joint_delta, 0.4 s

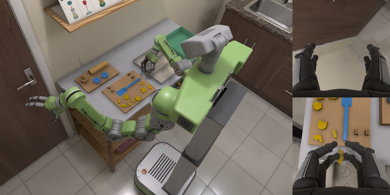R joints 27 -2 77 17 76 -130 27, 510 -279 933, 2 52 -86, 100 -5 0, 18, tips 18 -17 146, 18 17 147, -18 12 147, -18 -12 147. L joints 30 22 31 99 135 128 132, 590 492 1213, 66 38 -65, -58 -29 -76, 126, tips 18 74 147, 18 -74 147, -18 -74 147, -18 74 147. Torso joints 766. Base. Camera -123 694 2190, 31 -50 -81, -79 -61 8

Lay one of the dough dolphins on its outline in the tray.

R542426535546478593568499t500500500i500499500m500494498r500506498 B500500500
